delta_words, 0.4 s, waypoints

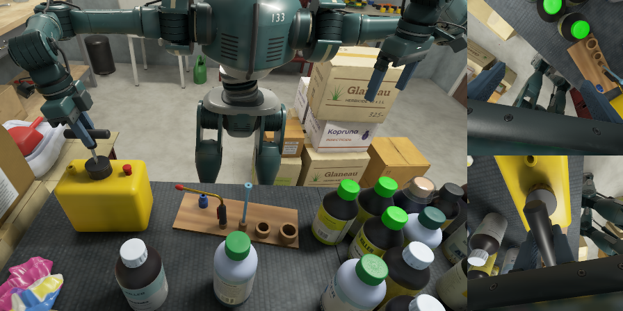R -319 421 516, 21 98 2, -6 0 100, 22. L 378 293 585, 0 100 -1, -85 0 -53, 110. Base. Camera 731, 4 66 75, 100 -6 0

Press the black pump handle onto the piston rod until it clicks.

R left 2 down 12 near 3 tipaway 0 close 22 L right 0 B500500500
